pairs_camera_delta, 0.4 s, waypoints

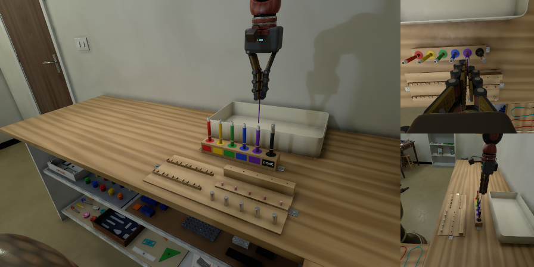R 182 -122 670, 7 90 44, 85 18 -50, 2. Base. Camera 436, -7 -90 -44

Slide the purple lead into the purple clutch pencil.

position x=+2 y=+27 z=+12 rotation rx=+0.1 ry=+0.0 rz=-0.1 grip=-2 | base forward=+0 left=+0 turn_left=+0.0
